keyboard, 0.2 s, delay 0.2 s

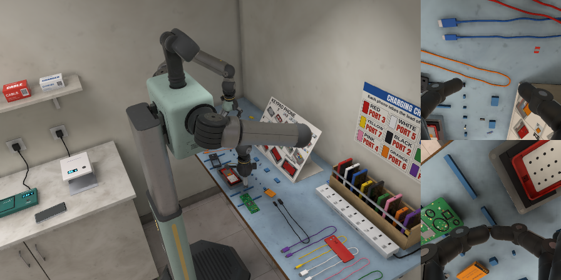R 54 1177 1219, -1 100 0, 2 0 100, 0, tips 0 -11 129, 23 90 139, 0 7 131, -23 84 142. L 14 1074 1646, 0 100 1, 90 0 43, 64, tips 0 41 140, 23 -101 130, 0 -40 141, -23 -103 129. Base. Camera 2066, -6 59 81, 99 10 0

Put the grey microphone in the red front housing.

R> a7 r3 w6 q16 x1 L> x1
